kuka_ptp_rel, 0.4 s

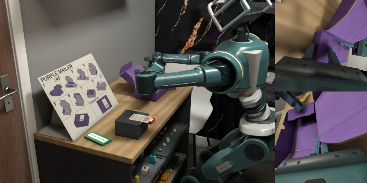R joints 62 28 -59 62 -69 75 -73, 559 -72 802, -9 80 -59, 100 9 -4, 3. L joints 86 44 -95 119 -127 57 -81, 489 72 835, 52 -35 -77, 9 -88 46, 44. Torso joints 272. Base. Camera -313 1514 1489, 47 -80 -37, -86 -51 -1

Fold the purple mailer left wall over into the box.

R: PTP_REL {A1 -0.22, A2 -0.14, A3 1.26, A4 0.44, A5 -0.98, A6 0.67, A7 0.78}
R: GRIP(0.0)
L: PTP_REL {A1 1.99, A2 -9.07, A3 -4.26, A4 -2.41, A5 -8.45, A6 14.08, A7 2.92}
L: GRIP(43.1)
SET_torso({t1 -4.2})
